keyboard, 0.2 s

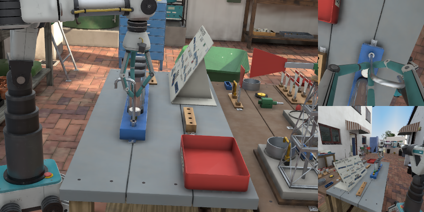R -55 419 1200, 0 100 2, -97 -1 26, 5, tips 0 -8 200, 9 6 199, -7 4 199. Base. Camera 574, 2 36 93, 100 -6 0

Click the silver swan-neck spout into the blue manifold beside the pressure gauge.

> f6 s1 x5
